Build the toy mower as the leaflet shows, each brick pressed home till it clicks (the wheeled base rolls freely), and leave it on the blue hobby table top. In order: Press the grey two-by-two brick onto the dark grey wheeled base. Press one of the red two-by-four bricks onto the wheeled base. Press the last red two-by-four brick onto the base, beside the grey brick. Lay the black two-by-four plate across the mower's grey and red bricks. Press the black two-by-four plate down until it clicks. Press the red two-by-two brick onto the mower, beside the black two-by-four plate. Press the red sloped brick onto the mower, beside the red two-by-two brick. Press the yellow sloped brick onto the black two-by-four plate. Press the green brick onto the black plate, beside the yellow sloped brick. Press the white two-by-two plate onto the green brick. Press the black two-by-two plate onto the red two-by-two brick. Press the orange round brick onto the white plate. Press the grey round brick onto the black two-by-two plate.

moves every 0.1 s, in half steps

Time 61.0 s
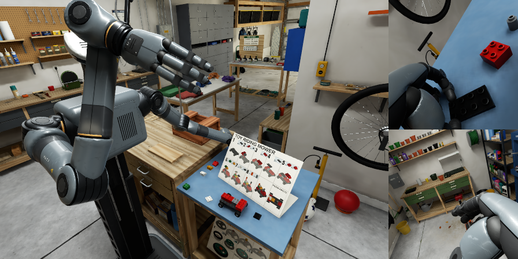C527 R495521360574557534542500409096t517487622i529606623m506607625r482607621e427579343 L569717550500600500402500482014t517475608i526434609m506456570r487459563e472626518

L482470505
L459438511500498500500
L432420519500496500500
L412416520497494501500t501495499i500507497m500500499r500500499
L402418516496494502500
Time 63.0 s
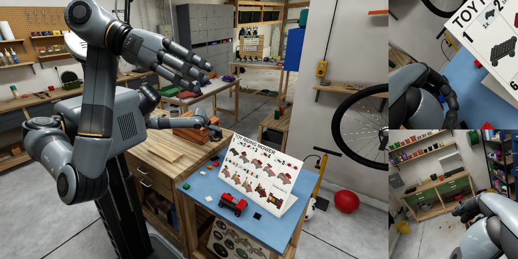C527 R495520360574557534542500409096t517487622i529606623m506607625r482607621e427579343 L524669528496600494408494461000t517461608i524449609m506456575r487460567e412623523

Lt501498498m500500499r500500499
Lt500503503i500496506
Lt499517513i502475516
Lt497536516i503461516m500500501
Lt500542510i504455506r500500501
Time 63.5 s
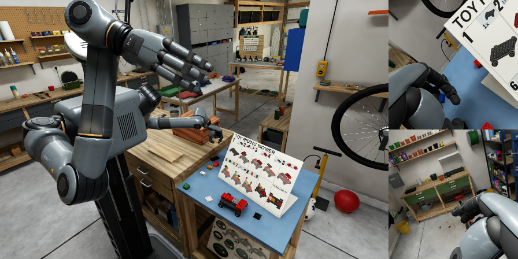C527 R495521360574557534542500409096t517487622i529606623m506607625r482607621e427579343 L524669528496600494408494461021t516478621i526425626m506456574r487460566e412623523

Lt502532502i503472499
Lt502519498i502486497
Li501495498
Lt500504499
Lt500498500i500501500
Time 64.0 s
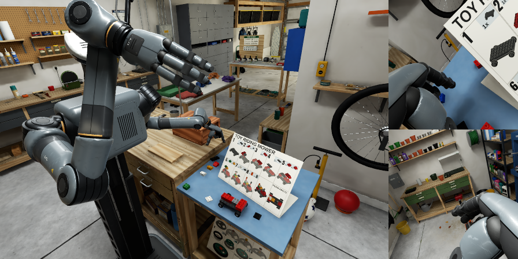C527 R495521360574557534542500409096t517487622i529606623m506607625r482607621e427579343 L524669528496600494408494461068t517512622i529398625m506456575r487460567e412623523

L502516508509498501500t500492501i500505500
L505540521519494503500t500492502i500507500
L508566527533490508500t500493502i500502500m500500499r500500499
L510582528545486511500t500500501i501497498m500499500r500499500
L510590528553486514500t499500500i500500499
